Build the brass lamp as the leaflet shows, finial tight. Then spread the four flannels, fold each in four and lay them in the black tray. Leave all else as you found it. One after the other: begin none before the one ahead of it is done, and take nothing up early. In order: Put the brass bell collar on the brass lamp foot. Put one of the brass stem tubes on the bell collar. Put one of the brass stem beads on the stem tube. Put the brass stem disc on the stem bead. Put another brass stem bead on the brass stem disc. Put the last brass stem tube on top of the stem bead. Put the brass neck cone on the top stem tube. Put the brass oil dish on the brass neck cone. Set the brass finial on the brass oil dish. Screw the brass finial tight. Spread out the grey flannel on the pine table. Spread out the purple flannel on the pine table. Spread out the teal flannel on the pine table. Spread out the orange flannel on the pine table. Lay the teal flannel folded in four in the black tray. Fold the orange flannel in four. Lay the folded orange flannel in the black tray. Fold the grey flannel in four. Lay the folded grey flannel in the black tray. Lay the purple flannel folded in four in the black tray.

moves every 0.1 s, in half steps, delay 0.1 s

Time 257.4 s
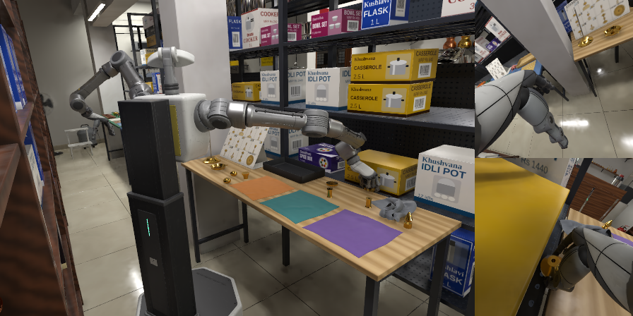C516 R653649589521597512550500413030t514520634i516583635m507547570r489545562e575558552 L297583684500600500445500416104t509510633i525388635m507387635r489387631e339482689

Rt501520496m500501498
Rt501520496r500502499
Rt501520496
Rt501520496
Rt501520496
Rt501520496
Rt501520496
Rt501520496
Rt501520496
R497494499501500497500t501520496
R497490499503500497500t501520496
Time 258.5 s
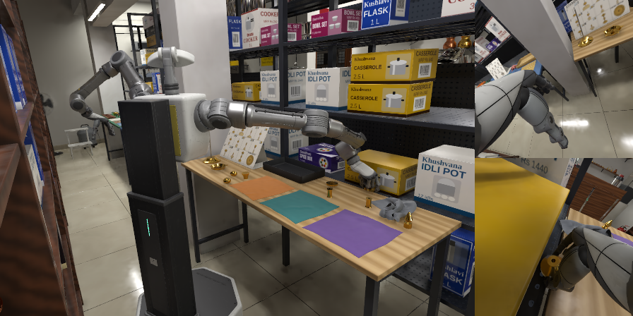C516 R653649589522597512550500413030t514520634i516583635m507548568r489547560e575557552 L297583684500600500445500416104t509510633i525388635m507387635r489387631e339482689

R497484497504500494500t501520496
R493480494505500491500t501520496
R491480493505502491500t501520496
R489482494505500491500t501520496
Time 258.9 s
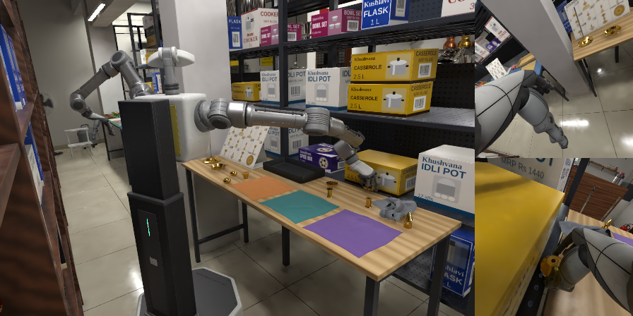C516 R652646588527595516549500413030t513520634i516583635m507548568r489547560e575555548 L297583684500600500445500416104t509510633i525388635m507387635r489387631e339482689

R488482492504500490500t501520496
R486486491505500491500t501520496
R485488489505500491500t501520496
R483488490505500491500t500520496e499480487
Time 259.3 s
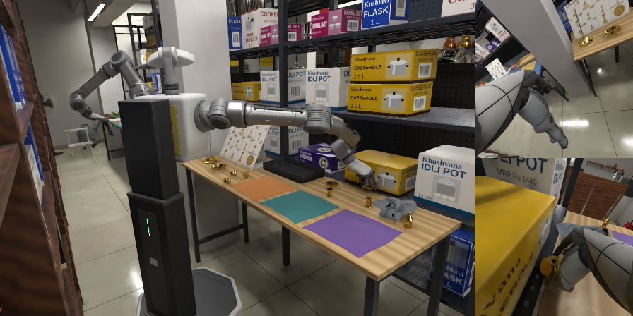C516 R650643587533592519550500413030t513520634i516583635m507548568r489547560e575551542 L297583684500600500445500416104t509510633i525388635m507387635r489387631e339482689

R485486489505500491500t500520496e499480487
R484488491505500491500t500520496
R484488491505500491500t500520496
R484488491505500491500t500520496
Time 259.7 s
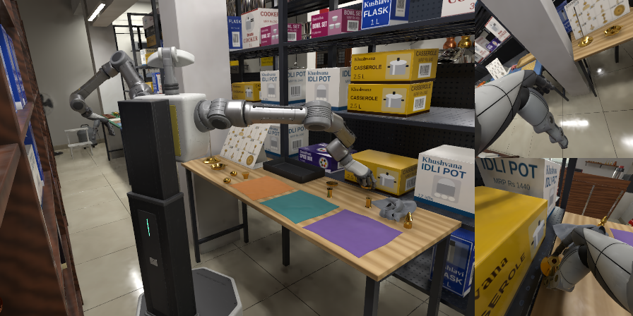C516 R647641585540589523550500413030t513520634i516583635m507548568r489547560e574547539 L297583684500600500445500416104t509510633i525388635m507387635r489387631e339482689

R487490490503500492500t500520496
R491492493502500495500t500520496
Rt500520496
Rt500520496
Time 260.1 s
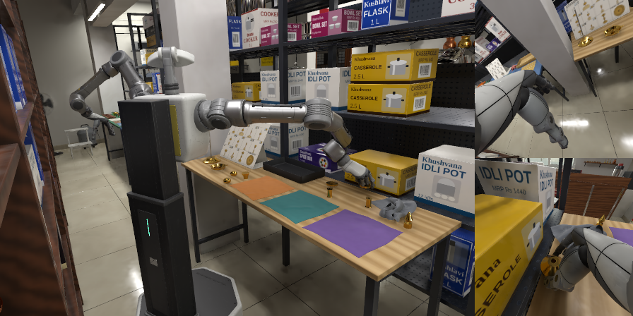C516 R645640584543587525550500413030t513520634i516583635m507548568r489547560e573546536 L297583684500600500445500416104t509510633i525388635m507387635r489387631e339482689

Rt500520496
Rt500520496
R496492500t500520496
R487482501500496500500t500520496
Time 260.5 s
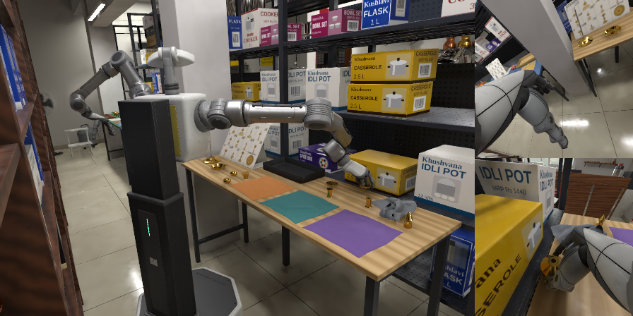C516 R645640584543587525550500413030t513520634i516583635m507548568r489547560e573546536 L297583684500600500445500416104t509510633i525388635m507387635r489387631e339482689

R479468502500492500500t500520496
R467452504501488502500t500520496
R458440508500484504500t500520496
R455436511500480504500t500520496
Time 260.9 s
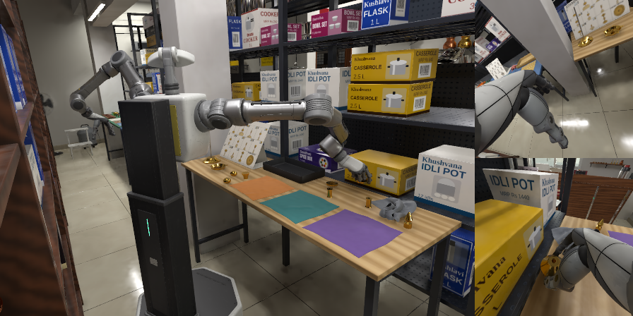C516 R639631586540587528557501418030t513520634i516583635m507548568r489547560e572538531 L297583684500600500445500416104t509510633i525388635m507387635r489387631e339482689

R455438516500480504500t500520496
R455442522499480503500t500520496
R455446527499480503500t500520496
R454450531501478502500t500520496
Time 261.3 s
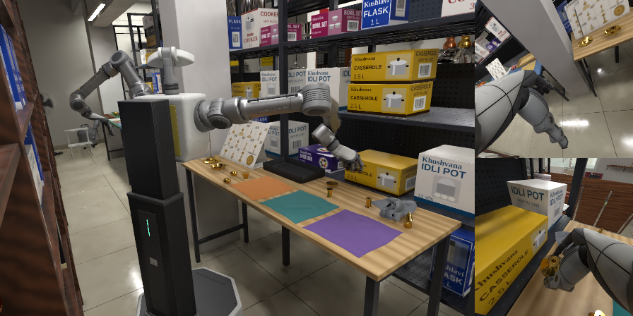C516 R629619591533588533569501427030t513520634i516583635m507548568r489547560e569529525 L297583684500600500445500416104t509510633i525388635m507387635r489387631e339481689

R454454535501478502500t500520496
R453454540501478502500t500520496
R453456544501478502500t500520496
R453458544500476500500t500520496
